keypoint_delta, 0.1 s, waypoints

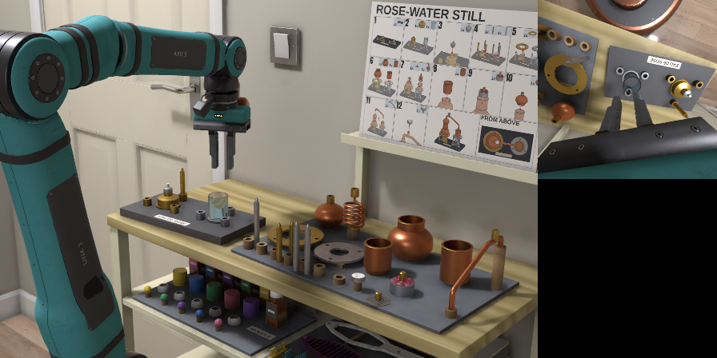R -96 447 1565, -1 100 1, -98 -1 22, 22. Camera 598, 0 29 96, 100 0 0

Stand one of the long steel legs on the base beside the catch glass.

R561506419500499493503500503
